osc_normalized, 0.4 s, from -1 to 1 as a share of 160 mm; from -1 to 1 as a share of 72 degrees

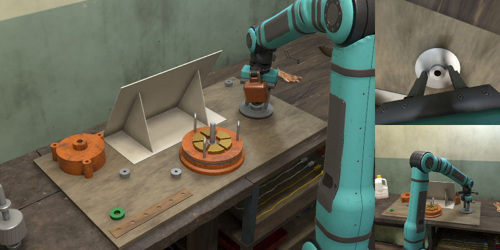R 588 -282 40, 0 0 -100, -87 -50 0, 51. Camera -311 791 841, 64 -55 -54, -65 -76 0

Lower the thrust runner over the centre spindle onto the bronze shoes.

[-0.001, 0.001, -0.008, 0.000, 0.000, 0.000, 0.07]
